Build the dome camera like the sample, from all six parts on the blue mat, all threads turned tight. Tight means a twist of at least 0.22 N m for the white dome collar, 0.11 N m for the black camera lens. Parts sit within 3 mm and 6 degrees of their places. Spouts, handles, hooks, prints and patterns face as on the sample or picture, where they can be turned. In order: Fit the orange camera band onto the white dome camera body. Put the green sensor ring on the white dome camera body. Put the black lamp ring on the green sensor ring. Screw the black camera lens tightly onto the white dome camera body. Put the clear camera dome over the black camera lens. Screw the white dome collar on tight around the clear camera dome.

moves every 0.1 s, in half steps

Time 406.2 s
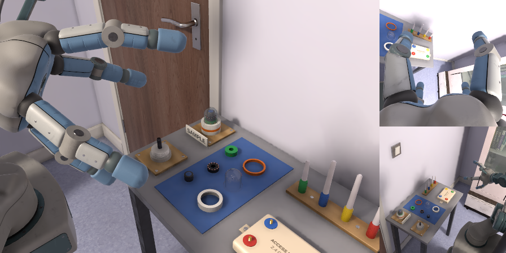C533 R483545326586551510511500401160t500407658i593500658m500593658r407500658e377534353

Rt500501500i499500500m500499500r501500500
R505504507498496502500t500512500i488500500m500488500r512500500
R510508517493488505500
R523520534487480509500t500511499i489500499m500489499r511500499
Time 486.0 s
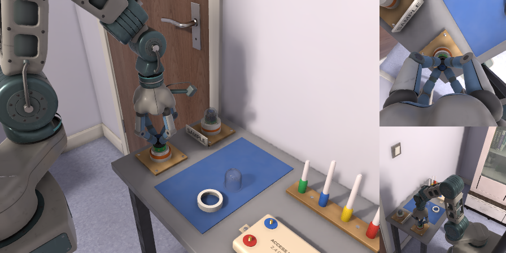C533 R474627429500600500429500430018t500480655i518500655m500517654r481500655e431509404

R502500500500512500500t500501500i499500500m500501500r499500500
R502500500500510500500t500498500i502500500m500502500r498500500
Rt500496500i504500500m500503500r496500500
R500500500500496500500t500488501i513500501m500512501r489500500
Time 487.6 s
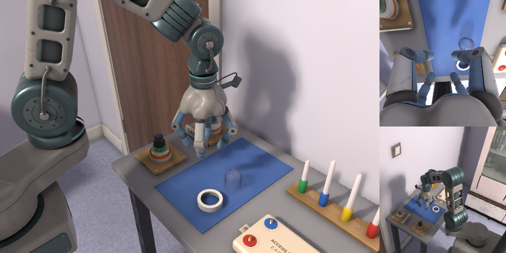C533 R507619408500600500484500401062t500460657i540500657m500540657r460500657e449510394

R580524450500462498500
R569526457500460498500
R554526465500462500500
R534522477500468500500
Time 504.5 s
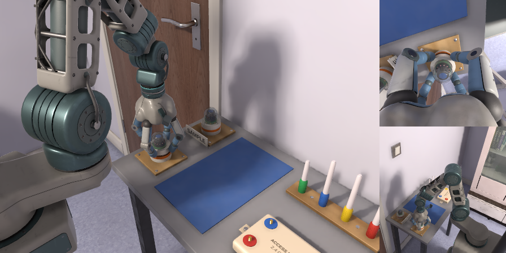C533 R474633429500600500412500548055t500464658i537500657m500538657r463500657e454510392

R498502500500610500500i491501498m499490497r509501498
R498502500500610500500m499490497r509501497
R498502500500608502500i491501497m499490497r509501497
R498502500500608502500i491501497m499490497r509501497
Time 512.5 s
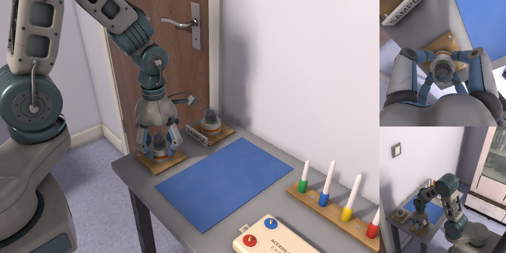C533 R474635430500600500439500421060t500461657i540500657m500540657r460500657e439511407

Rt500495500i505500500m500505500r495500500
hold
R500500500500496500500
R500500500500476500500
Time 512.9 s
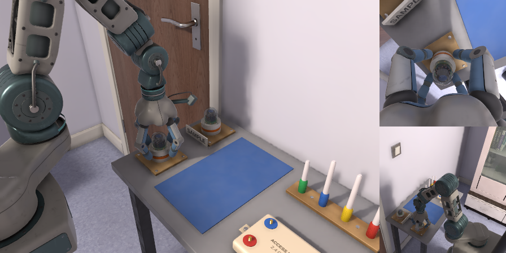C533 R474635430500600500440500420070t500456657i544500657m500545658r456500657e439511407

R500500500500452500500
R500500500500422500500
R500500498500400500500
R500500498500388500500
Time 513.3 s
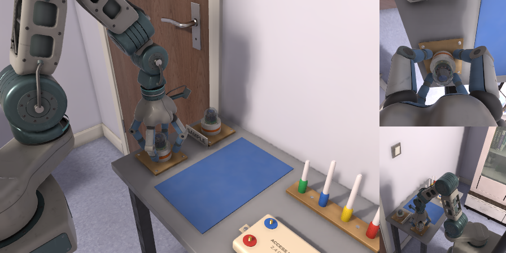C533 R474635430500600500488500401070t500456657i544500657m500545658r455500657e440511406

R500500500500386500500
R500500500500386500500
R500500500500386500500
R500498500500386500500
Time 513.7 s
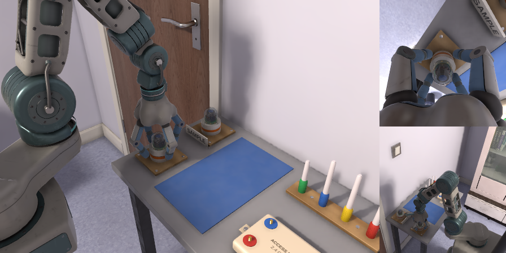C533 R474635430500600500566499425070t500456657i544500657m500545658r455500657e442510405

R500500500500386502500
R500500500500388502500
R502500500500388500500
R500500500500386500500
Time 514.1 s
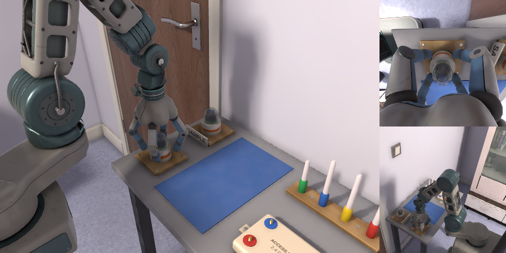C533 R474635430500600500600500497070t500456657i544500657m500545658r455500657e444510403

R500500500500386500500
R500500500500386502500
R500500500500386500500
R500500500500386500500
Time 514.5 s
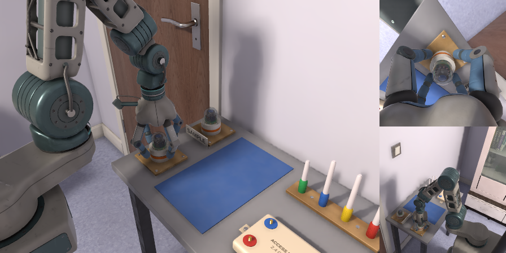C533 R474635430500600500569500573070t500456657i544500657m500545658r455500657e447510401

R500500500500388500500
R500500500500388500500
R500500500500390500500t500505500i495500500m500495500r504500500
R500498500500408500500
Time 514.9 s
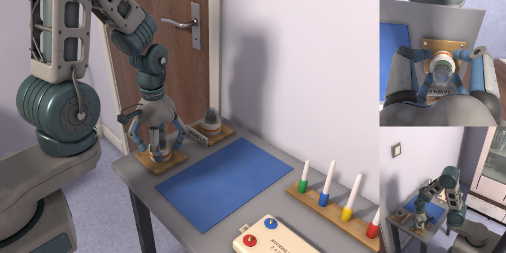C533 R474635430500600500494500600068t500457657i544500657m500544658r456500657e450510398

R500500500500434500500i495500500m500495500r504500500
R500500500500464500500t500504500i495500500m500495500r504500500
R500500500500486500500t500504500i495500500m500495500r504500500
Rt500499500i495500500m500495500r504500500
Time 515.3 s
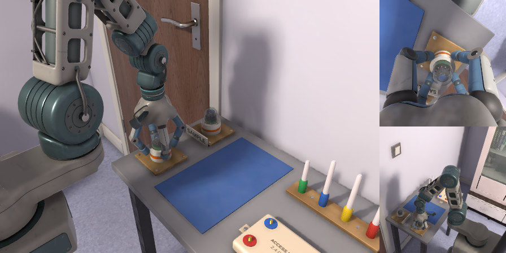C533 R474635430500600500462500593058t500462657i538500658m500538658r461500657e451510397

R500500500500506500500t500499500i501500500m500500499r504500500
R500500500500526500500t500505499i493500498m500493498r506500499
R500500500500550500500t500511497i485500495m500485495r514500496
R500500498500578500500t500515496i478500492m500479493r520500493e487500513
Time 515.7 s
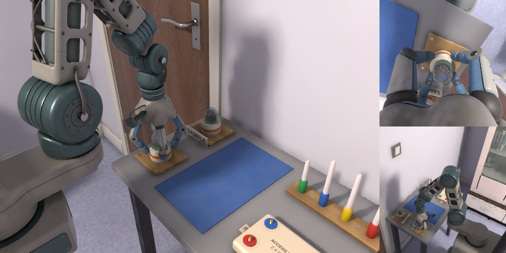C533 R474635430500600500480500598055t500462657i537500657m500536657r463500657e450510398

R500500498500602500500t500513495
R500500500500612500500r519500493
R500500500500614500500
R500500500500614500500t500512496
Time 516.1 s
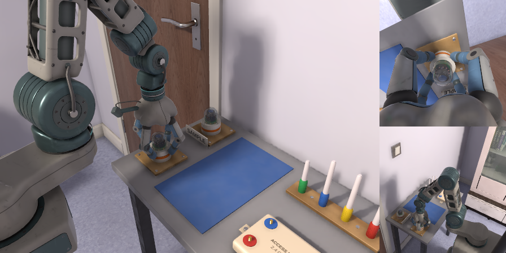C533 R474635430500600500554500584053t500463657i536500657m500536657r464500657e447510401

R500498500500614500500
R500498500500612502500
R500500500500612500500
R500500500500614500500
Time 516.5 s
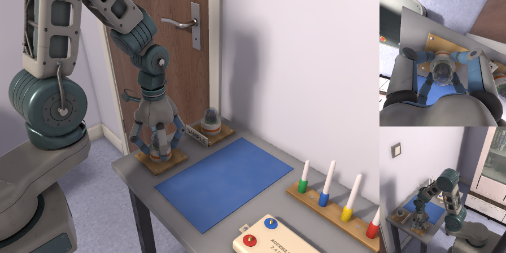C533 R474636430500600500599500517053t500463657i536500657m500536657r464500657e445510403

R500498500500614500500
R500498500500614500500
R500500500500614500500
R500498500502614500500
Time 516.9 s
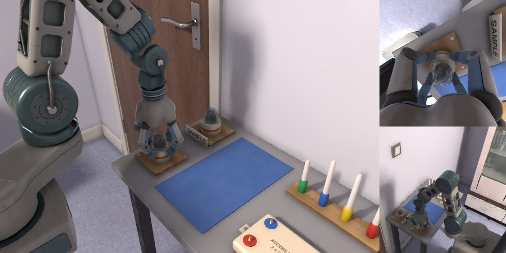C533 R474636430500600499579500438053t500463657i536500657m500536657r464500657e443510405

R500498500502612500500
R500498500500612500500
R500498500500610500500
R500498500500592500500
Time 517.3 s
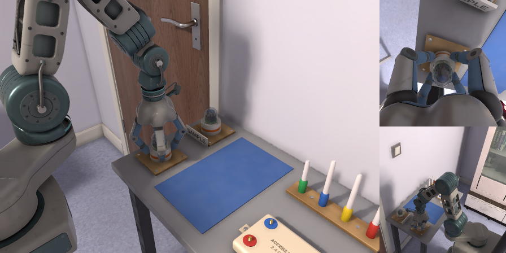C533 R474636430500600500510500400053t500464657i536500657m500536657r464500657e440511406

R500498500500568500500
R500498500500540500500
hold
Ri481501493m499479492
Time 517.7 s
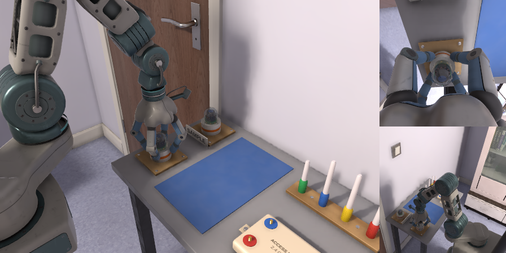C533 R474636430500600500479500402054t500463657i536500657m500536657r463500657e440511407

hold
R500500500500506500500t500509497i485501495m499484494r516501494
R500500500500510500500t500503499i495500498m500494498r505500498
R500500500500514500500t500499500i501500500m500501500r499500500
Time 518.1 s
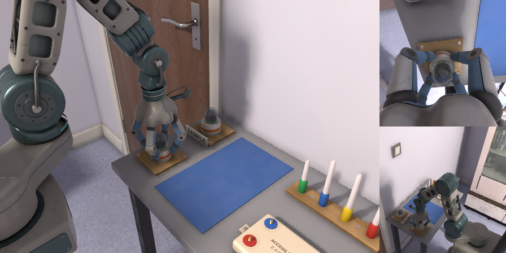C533 R474636430500600500476500403055t500463657i537500657m500537658r462500657e440511407

Rt500497500i503500500m500503500r497500500
Rt500495500i505500500m500505500r495500500
R500500500500496500500t500485501i516500500m500516500r486500500
R500498500500490500500t500488501i513500500m500513500r488500500
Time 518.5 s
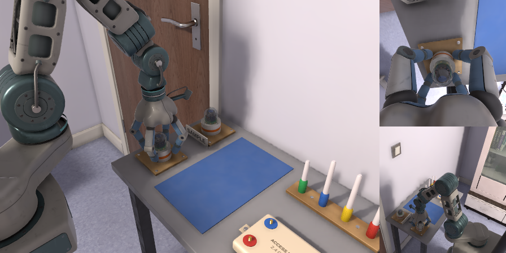C533 R474636430500600500475500403075t500452657i546500657m500547658r453500657e440511407

R500490500
R498480500m500503500r497500500
R498464500
R500448500
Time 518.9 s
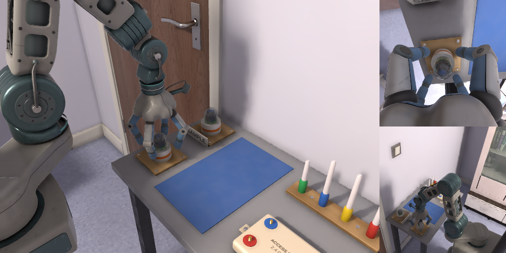C533 R474630430500600500477500403085t500448658i552500657m500552658r448500657e436510405

R502432500
R500424500
R500424500
R500428500
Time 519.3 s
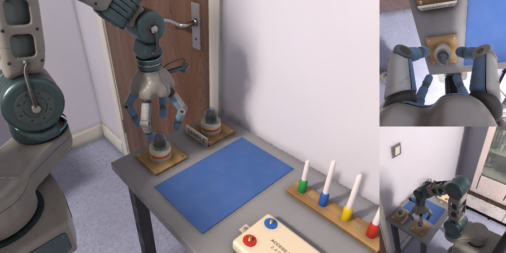C533 R474614430500600500477500403085t500448658i552500657m500552658r448500657e426507398

R500440500
R500452500
R500468500
R502478500
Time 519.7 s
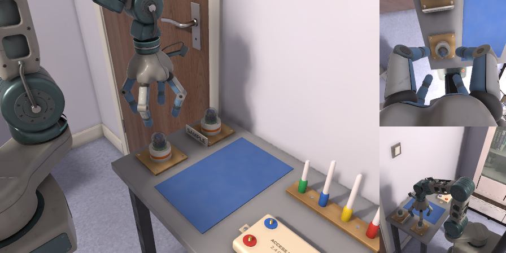C533 R474605430500600500477500403085t500448658i552500657m500552658r448500657e421506395

hold
hold
R500500500
hold
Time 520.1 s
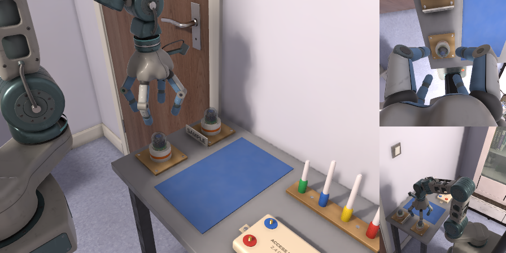C533 R474604430500600500477500403085t500448658i552500657m500552658r448500657e420506394

hold
hold
hold
hold
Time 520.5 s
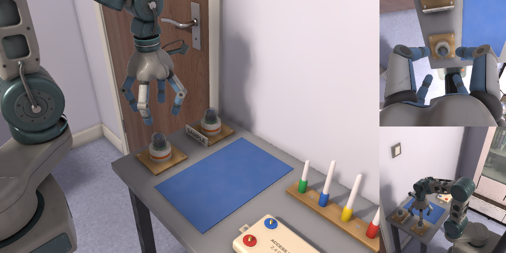C533 R474604430500600500477500403085t500448658i552500657m500552658r448500657e420506394

done
